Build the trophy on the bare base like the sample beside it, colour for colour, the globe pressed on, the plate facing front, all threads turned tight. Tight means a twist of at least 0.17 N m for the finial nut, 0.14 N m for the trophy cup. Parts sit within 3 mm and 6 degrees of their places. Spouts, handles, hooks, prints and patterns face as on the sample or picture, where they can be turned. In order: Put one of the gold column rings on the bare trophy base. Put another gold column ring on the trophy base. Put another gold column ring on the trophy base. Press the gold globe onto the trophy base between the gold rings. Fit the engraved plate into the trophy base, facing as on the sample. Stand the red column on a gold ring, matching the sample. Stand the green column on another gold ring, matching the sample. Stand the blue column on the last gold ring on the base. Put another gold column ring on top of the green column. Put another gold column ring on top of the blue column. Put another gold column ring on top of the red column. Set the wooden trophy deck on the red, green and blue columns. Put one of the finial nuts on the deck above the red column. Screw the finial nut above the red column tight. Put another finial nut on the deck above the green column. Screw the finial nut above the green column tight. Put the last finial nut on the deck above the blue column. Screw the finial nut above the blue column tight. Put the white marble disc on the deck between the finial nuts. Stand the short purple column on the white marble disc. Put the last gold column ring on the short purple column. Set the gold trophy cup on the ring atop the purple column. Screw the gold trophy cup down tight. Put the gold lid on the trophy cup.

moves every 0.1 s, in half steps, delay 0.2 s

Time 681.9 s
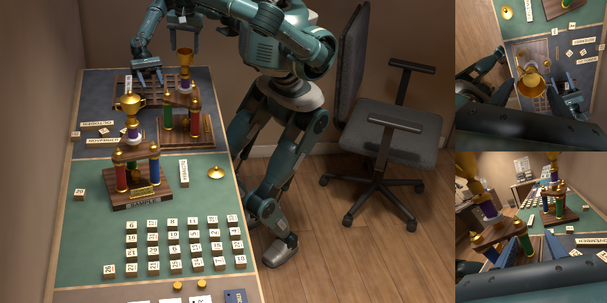C537 R445759684534526410406500465055e448724802 L474717672500600501410499544067e535670629

L500500500499612502500
L500500500500612500500e490522493
L499500502500612500500
L499500502500612500500
L500500500500610500500
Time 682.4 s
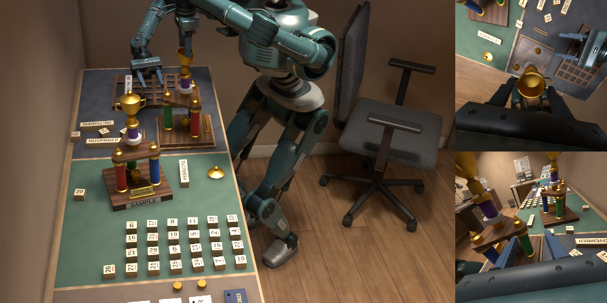C537 R445759684534526410406500465055e448725802 L474717672499600500491500600067e532677627

L500500500500612500500
L500502500500606500500e499504498
L500516500500580500500
L500526500500552500500
L500522500502526501500
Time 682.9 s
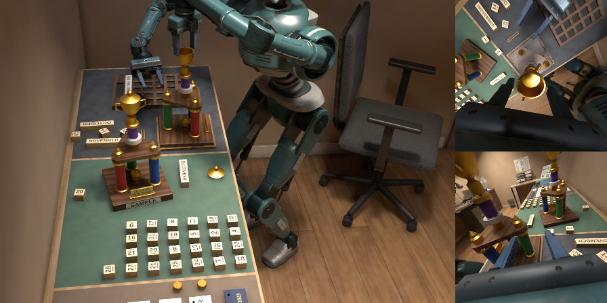C537 R445759684534526410406500465055e448724802 L474718672499600500574500567067e530681625

hold
hold
L500500500500498500497
hold
L500500500498500499497
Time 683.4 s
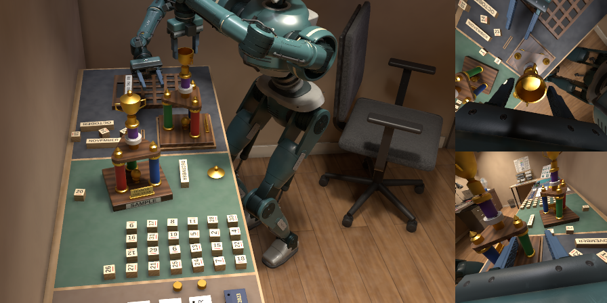C537 R445759684534526410406500465055e448724802 L474721672499600501581500558064e530683624

hold
L500500500500500500497
hold
L500500500500500500497
hold
